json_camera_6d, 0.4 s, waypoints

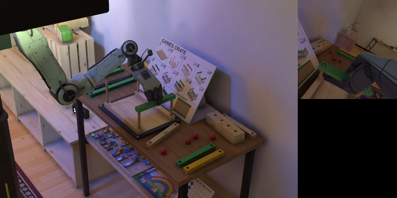R 29 8 2174, 15 80 58, 55 42 -72, 9, tips 20 37 148, 21 76 150, 8 54 76, -13 52 67. Base. Camera 1289, 0 -85 -52
{"arm": {"position": [0.029, 0.008, 2.174], "rotation": [0.823, -0.422, 0.380, 0.549, 0.420, -0.723], "gripper": 0.009, "thumb": [0.020, 0.037, 0.148], "index": [0.021, 0.076, 0.150], "middle": [0.008, 0.054, 0.076], "ring": [-0.013, 0.052, 0.067]}, "base": [0.000, 0.000, 0.000]}

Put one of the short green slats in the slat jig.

{"arm": {"position": [0.029, 0.017, 2.180], "rotation": [0.824, -0.421, 0.380, 0.548, 0.420, -0.723], "gripper": 0.000, "thumb": [0.023, 0.058, 0.142], "index": [0.024, 0.055, 0.143], "middle": [0.008, 0.055, 0.076], "ring": [-0.013, 0.052, 0.067]}, "base": [0.000, 0.000, -0.001]}
